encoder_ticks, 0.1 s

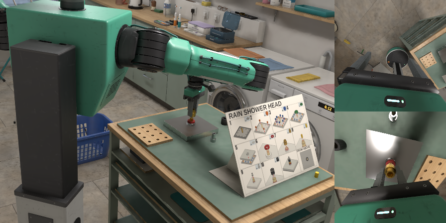R joints 66 53 -86 98 -107 77 154, 573 -312 101, 0 0 -100, -95 31 0, 31. L joints 104 50 -92 96 -80 97 -134, 609 293 406, 0 0 -100, 0 -100 0, 110. Torso joints 852. Base. Camera -1070 -595 837, 89 22 -41, 27 -96 7
2798,2650,1074,3160,833,2927,3804,31,3230,2618,997,3135,1133,3154,523,110,852,0,0,2048

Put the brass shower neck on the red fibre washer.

2797,2649,1074,3158,832,2926,3804,23,3230,2617,997,3134,1133,3154,523,110,852,0,0,2048
